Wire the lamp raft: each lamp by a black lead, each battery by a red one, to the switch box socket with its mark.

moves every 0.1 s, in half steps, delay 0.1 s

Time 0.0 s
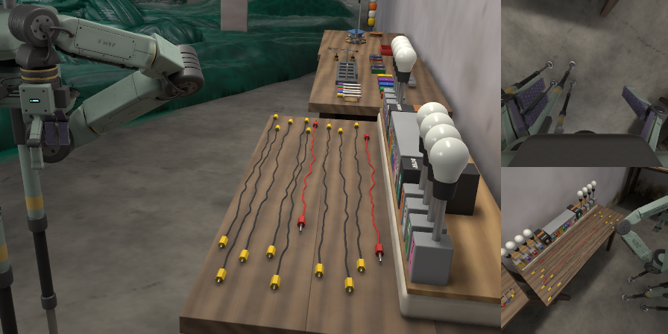C522 R404602508500600500503500400120e460574571

hold
R500494500
R500482500e500482500
R500466500e500464500
R500452500e500454500
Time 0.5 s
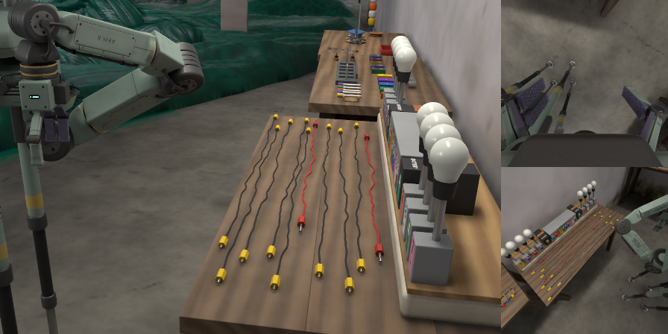C522 R404598508500600500503500400120e460570571

R500446500e498452498
R500450500e498454498
R500458500e500458500
R500460500e500458500
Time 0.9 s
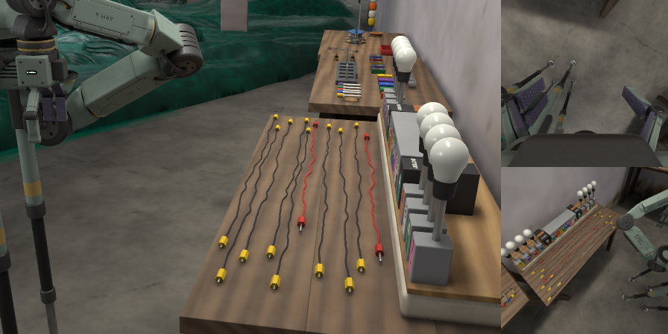C522 R405588508500600500503500400120e460561571

R500464500e500460500
R500474500e502466502
R500490500
hold
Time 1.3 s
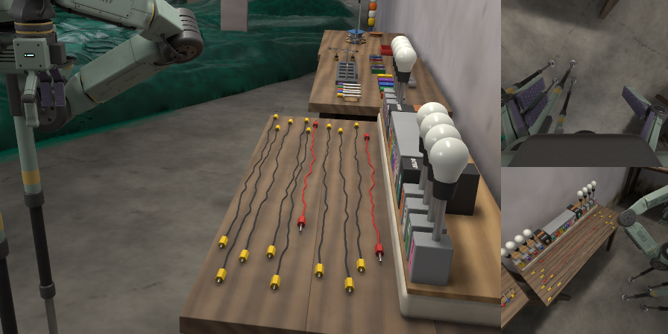C522 R404582508500600500503500400120e460554571

hold
hold
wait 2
R496500501500500502500
R490502502501498506500
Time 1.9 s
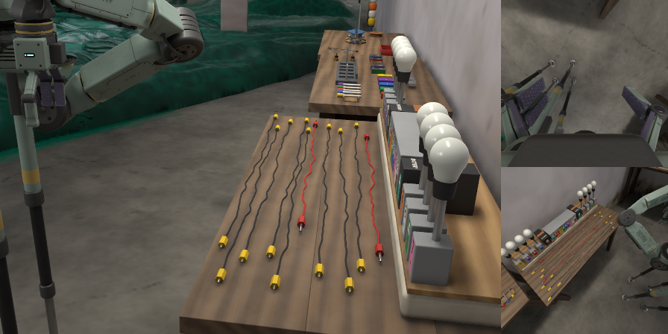C522 R404582508500600500503500400120e460554571

R483506505502496512500e503502504
R475508506505496515500e503502508
R465508508505494521500e504504510
R455508509507490529500e506508511
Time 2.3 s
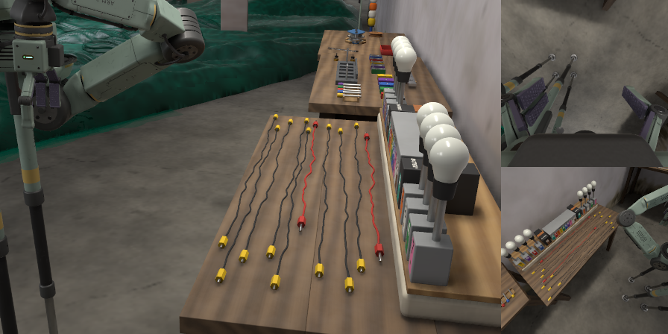C522 R400584509491600502506503400120e461555572

R449504512507488533500e508510515
R441500514510486539500e509512517
R434494515513482544500e509514519
R429484513516478550500e509516521
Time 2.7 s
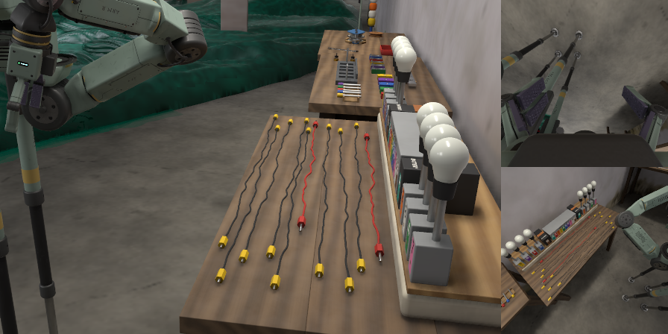C522 R388584512465594506514512402120e462557576

R427472510519474554500e512520522
R426458506524468559500e512522526
R431444497530464562500e510520527
R439430488535460565500e511522529
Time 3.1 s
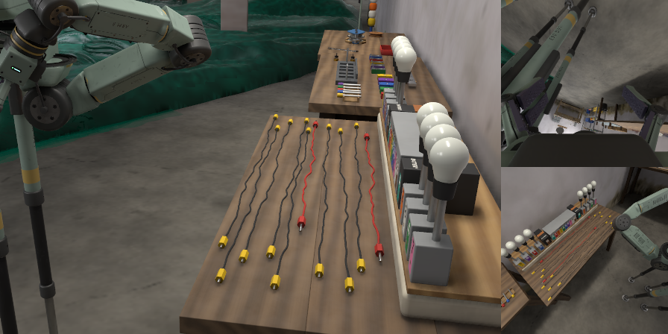C522 R373577513430571508525535410120e464560581

R454418477537456567500e511526531
R472410462544452570500e512526535
R491404447551450575500e510528535
R515406431557448576500e510530537
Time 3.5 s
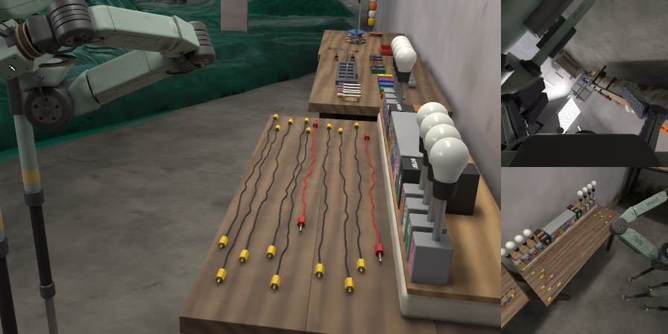C522 R364560507404529495525572435120e466564587

R543418416563446577500e508530537
R570432406569446578500e509530543
R596452402574446579500e505530542
R616476402578446581500e503532546
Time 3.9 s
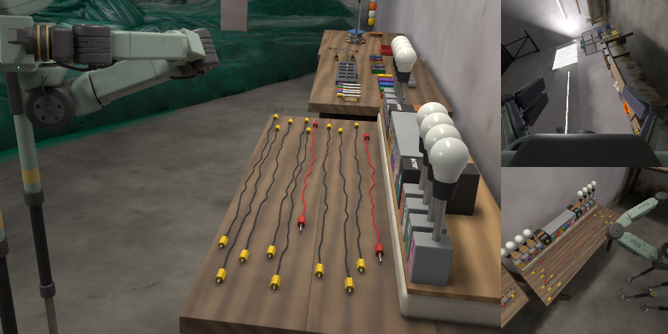C522 R374543489409486460492598482120e467569595

R633502410580448582500e502532548
R638526427582452582500
R640544449582454584500
R631556473580458584500
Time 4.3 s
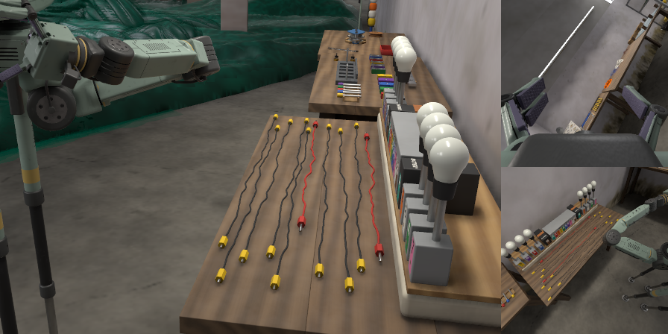C522 R402545472444477420436573524120e467575606

R621568497579460587500e489524556
R603578522577460589500e489532556
R580584546575464585500e485528557
R561582563569466576500e477510558
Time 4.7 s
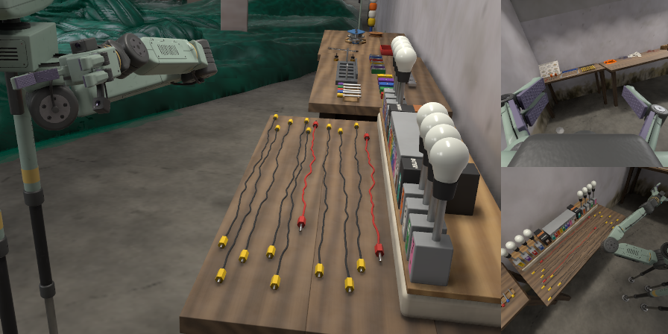C522 R426560473478505403403503522120e464579618

R543586576568468570500e473500557
R530586584566468560500e474494551
R523588593565468550500e471490545
R520584600563468538500e471486543
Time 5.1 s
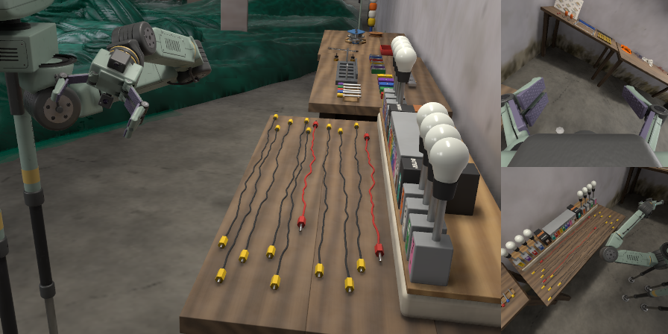C522 R435578490489544411414451487120e458580630

R521578602561470529500e470476537
R524572601560472521500e471468531
R527564603557472515500e470466525
R529554605556472509500e470464525
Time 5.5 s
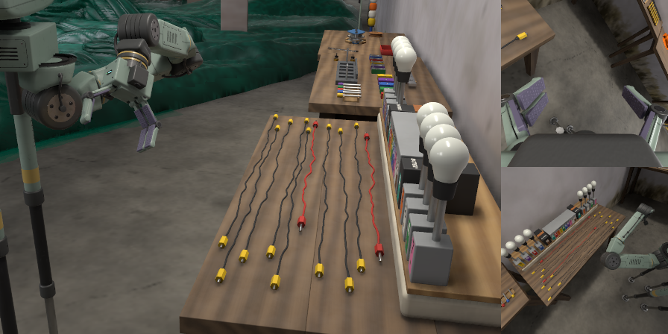C522 R439595512493576435432449447120e451575638

R526542601554476506500e473462519
R526534599549478504500e474464512
R523526593545480501500e474464512
R520518586540482500500e475466508
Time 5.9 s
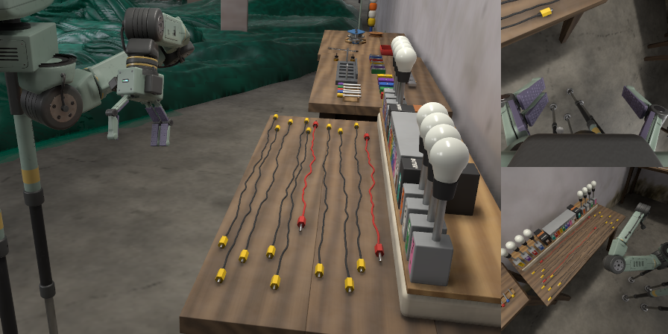C522 R444604534498594466446470421120e445569642

R516512576536484500500e479468505
R515506566533486501500e482472503
R511502557526488500500e486478500
R507500545522490498500e488482502
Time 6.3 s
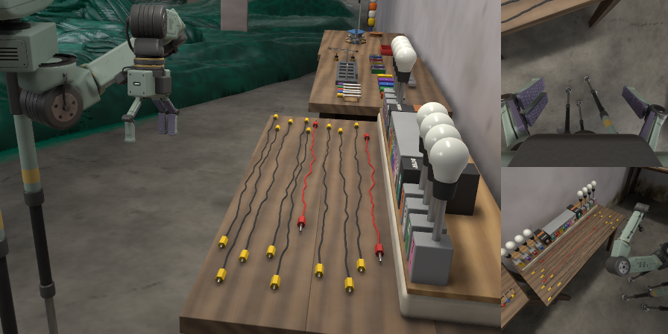C522 R447606550500599490456491411120e441564644

R505498532516494499500
R503500520510496500500
R502500510
hold
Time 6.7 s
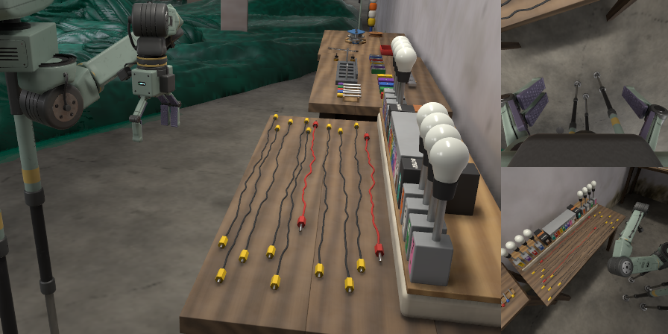C522 R448606556500600499460499408120e439562645

hold
hold
B502500501
B508499503
B518499506
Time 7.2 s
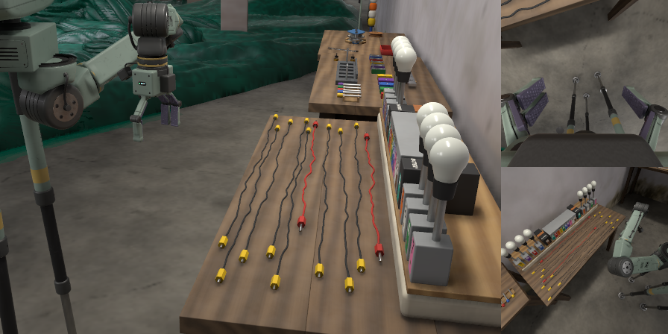C522 R448605556500600500461500408120e440562645

B529498509
B539497513
B547497516
B554497518
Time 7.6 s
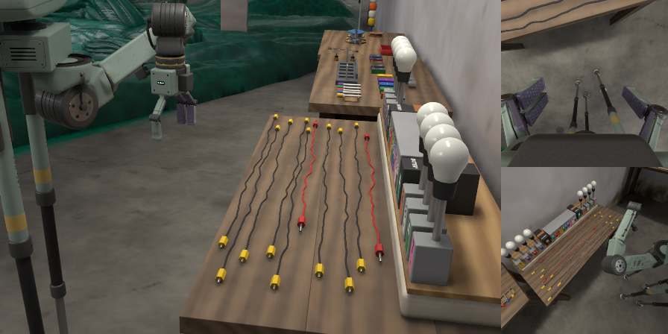C522 R462605560500600500463500407120e453562649

B559496520
B565496522
B567496523
B568496523
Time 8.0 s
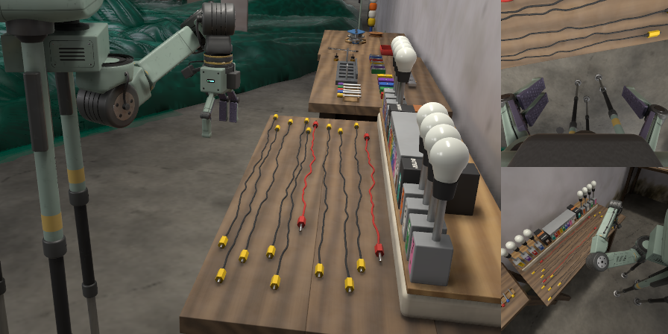C522 R490606567500600500469500405120e476562656

B568496523
B567496522
B563496521
B557496520
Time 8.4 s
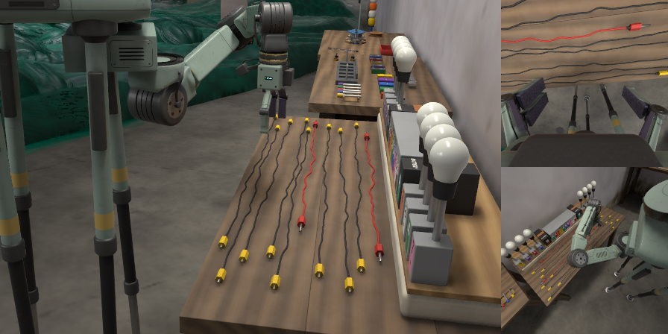C522 R520606579500600499476499403120e500562666

B551497518
B545497515
B536498512
B527498509
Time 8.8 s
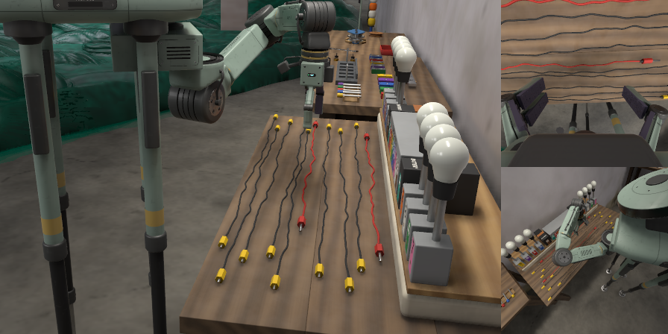C522 R541606588500600499481499402120e515562673

B516499506
hold
hold
hold
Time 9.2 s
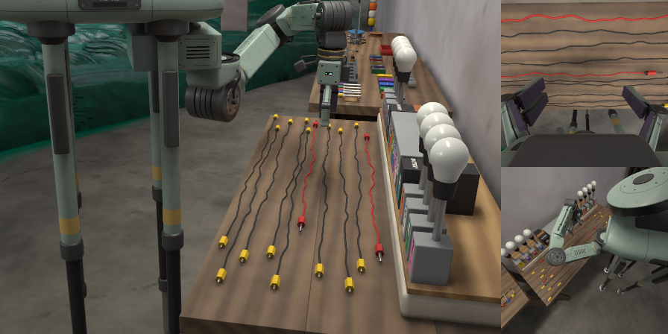C522 R547606591500600499482499402120e518562675

hold
hold
hold
hold
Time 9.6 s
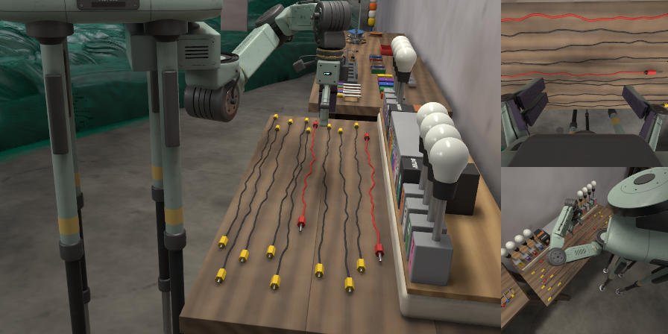C522 R547606591500600500482500402120e518562675

E497509
E490533
E479565
E469596
E464612
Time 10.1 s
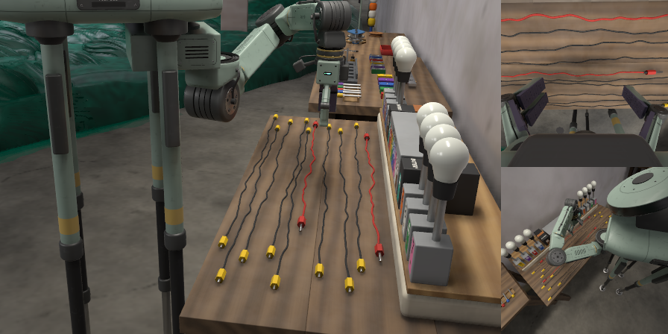C522 R547606591500600500482500402120e518562675

E465609
E473585
hold
hold
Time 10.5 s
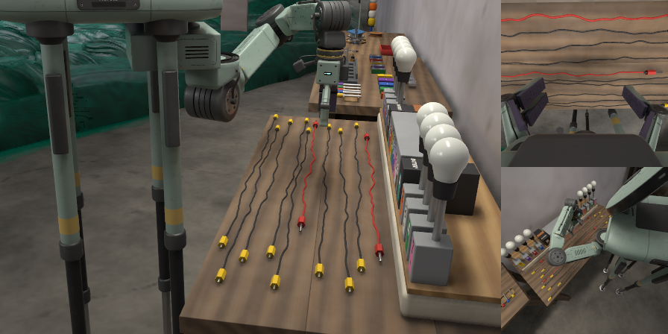C522 R547606591500600500482500402120e518562675

hold
hold
hold
hold
hold
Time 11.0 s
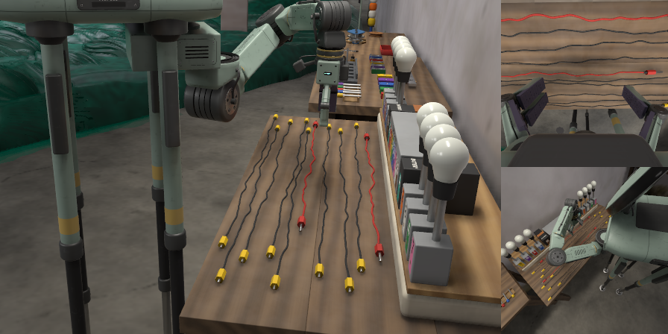C522 R547606591500600500482500402120e518562675

R501502490500506500460
R503504477502512500460
R507508459502520500460
R510512442502528500460
